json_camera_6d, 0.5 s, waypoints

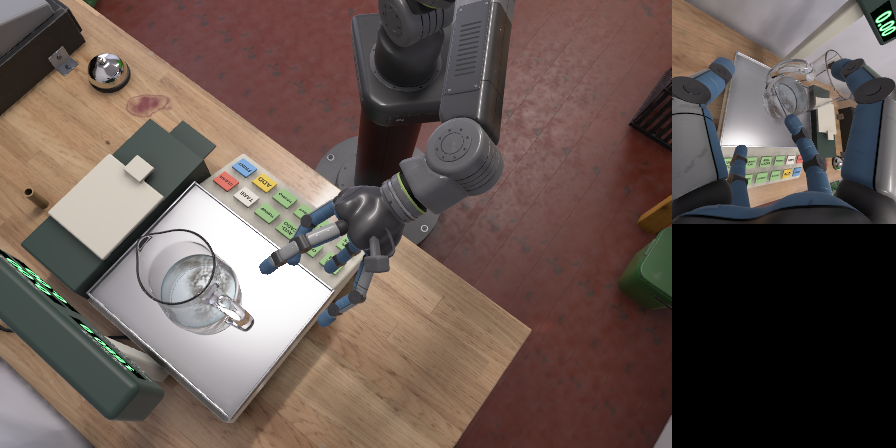R -46 55 747, -78 53 33, -45 -85 29, 72, tips 0 -76 146, 74 0 147, 0 12 147, -90 0 145. Camera 1013, 1 -34 -94
{"arm": {"position": [-0.046, 0.055, 0.747], "rotation": [-0.433, -0.076, -0.898, -0.447, -0.847, 0.288], "gripper": 0.072, "thumb": [0.000, -0.076, 0.146], "index": [0.074, 0.000, 0.147], "middle": [0.000, 0.012, 0.147], "ring": [-0.090, 0.000, 0.145]}}

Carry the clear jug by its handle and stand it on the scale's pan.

{"arm": {"position": [-0.027, 0.043, 0.739], "rotation": [-0.538, -0.003, -0.843, -0.450, -0.845, 0.290], "gripper": 0.072, "thumb": [0.000, -0.076, 0.146], "index": [0.075, 0.000, 0.146], "middle": [0.000, 0.012, 0.146], "ring": [-0.089, -0.001, 0.145]}}
